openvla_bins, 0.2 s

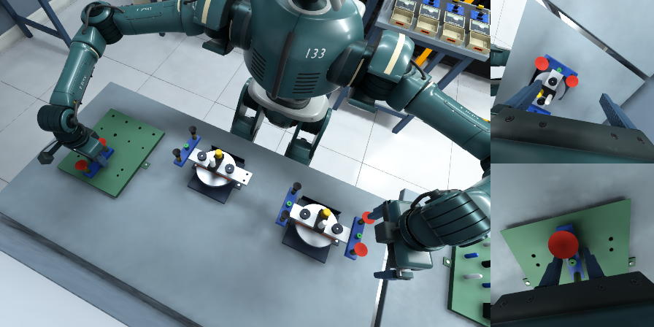R -455 -11 791, -6 45 89, -90 -41 14, 39. L 278 170 540, -5 45 89, -11 88 -45, 110. Base. Camera 757, 6 -46 -89

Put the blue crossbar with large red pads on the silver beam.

128 129 131 128 128 128 91 128 128 128 128 128 128 255 128 128 128
